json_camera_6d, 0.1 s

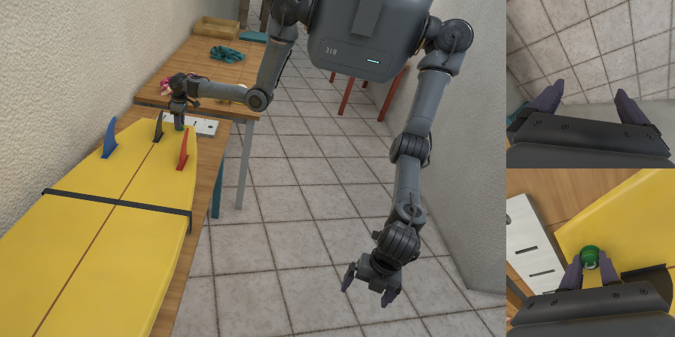R -343 -204 1454, -13 78 61, -18 59 -79, 32. L 292 328 819, -13 78 61, 93 31 -19, 94. Base. Camera 855, 13 -78 -61
{"right": {"position": [-0.343, -0.204, 1.454], "rotation": [0.976, 0.210, -0.060, -0.176, 0.592, -0.787], "gripper": 0.032}, "left": {"position": [0.292, 0.328, 0.819], "rotation": [0.342, -0.546, 0.765, 0.931, 0.310, -0.195], "gripper": 0.094}, "base": [0.000, 0.000, 0.000]}

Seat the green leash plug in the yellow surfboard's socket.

{"right": {"position": [-0.345, -0.195, 1.461], "rotation": [0.976, 0.211, -0.059, -0.176, 0.592, -0.786], "gripper": 0.000}, "left": {"position": [0.292, 0.328, 0.819], "rotation": [0.342, -0.546, 0.765, 0.931, 0.310, -0.195], "gripper": 0.094}, "base": [0.000, 0.000, 0.000]}
